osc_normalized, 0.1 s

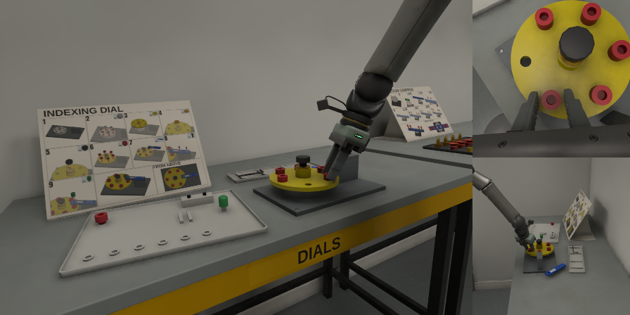R 113 -452 68, 36 -21 -91, -51 -86 0, 34. Camera 587 10 260, -42 -88 -22, -89 44 -6

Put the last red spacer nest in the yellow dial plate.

[0.000, 0.000, 0.038, 0.000, 0.000, 0.000, 0.38]
